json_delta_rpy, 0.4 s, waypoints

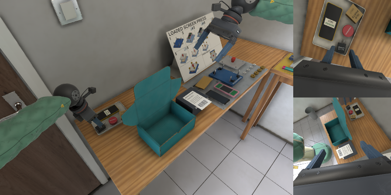R 661 -221 312, 4 64 -77, 100 -6 0, 110. L 800 267 67, 7 -26 -96, -96 -27 0, 46. Base. Camera 247 250 639, 67 -30 -68, -48 -87 -9

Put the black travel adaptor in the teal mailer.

{"right": {"position": {"x": 0.4, "y": 0.1, "z": -0.3}, "rotation": {"roll": -0.1, "pitch": 0.0, "yaw": 0.0}}, "left": {"position": {"x": 1.7, "y": 0.5, "z": -40.5}, "rotation": {"roll": -0.1, "pitch": -0.1, "yaw": 1.2}}, "base": {"forward": -0.1, "left": 0.1, "turn_left": 0.0}}
